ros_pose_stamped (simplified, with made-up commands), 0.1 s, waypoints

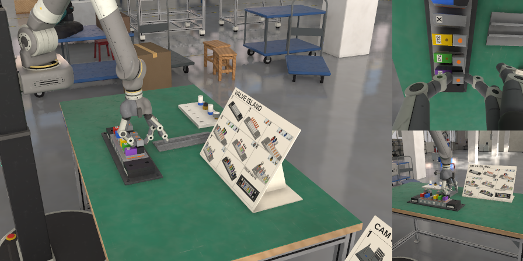R 305 -393 103, 5 -1 -100, 99 -11 5, 23, tips 0 -24 174, 30 95 176, 0 23 178, -30 95 176. Base. Camera -183 -1741 809, 43 80 -42, 88 -47 0
pose: {position: {x: 0.3047, y: -0.3929, z: 0.1027}, orientation: {x: 0.745, y: 0.667, z: 0.016, w: 0.018}}
gripper: {position: 0.0231}
thumb: {thumb_x: 0.0000, thumb_y: -0.0236, thumb_z: 0.1745}
index: {index_x: 0.0303, index_y: 0.0952, index_z: 0.1760}
middle: {middle_x: 0.0000, middle_y: 0.0229, middle_z: 0.1777}
ring: {ring_x: -0.0303, ring_y: 0.0948, ring_z: 0.1763}
base: {forward: 0.0000, left: 0.0000, turn_left: 0.000}

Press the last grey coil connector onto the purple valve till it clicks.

pose: {position: {x: 0.3048, y: -0.3927, z: 0.1020}, orientation: {x: 0.745, y: 0.667, z: 0.013, w: 0.016}}
gripper: {position: 0.0289}
thumb: {thumb_x: 0.0000, thumb_y: -0.0272, thumb_z: 0.1744}
index: {index_x: 0.0303, index_y: 0.0952, index_z: 0.1759}
middle: {middle_x: 0.0000, middle_y: 0.0255, middle_z: 0.1776}
ring: {ring_x: -0.0303, ring_y: 0.0954, ring_z: 0.1754}
base: {forward: 0.0006, left: 0.0000, turn_left: 0.001}
